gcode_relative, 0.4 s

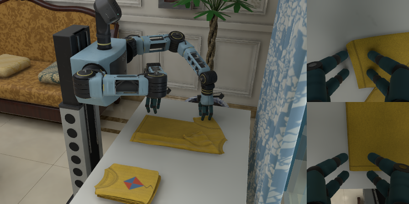R 242 136 822, 0 0 -100, -1 -100 0, 32, tips 18 -24 131, 19 24 131, -19 24 131, -19 -24 131. L 506 215 776, 0 -1 -100, 36 -93 1, 32, tips 19 24 131, 19 -24 131, -19 -24 131, -19 24 131. Base. Camera 637 -1226 1623, -25 85 -47, 96 28 0

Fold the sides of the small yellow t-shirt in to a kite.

T1 G91 G1 X-2.5 Y1.0 Z-6.6 A0.0 B0.0 C0.0 S31.6
T2 G91 G1 X0.0 Y0.0 Z0.0 A0.0 B0.0 C0.0 S33.1
T2 M100 (thumb) -0.2 1.3 -0.1
T2 M100 (ring) 0.0 0.8 -1.1
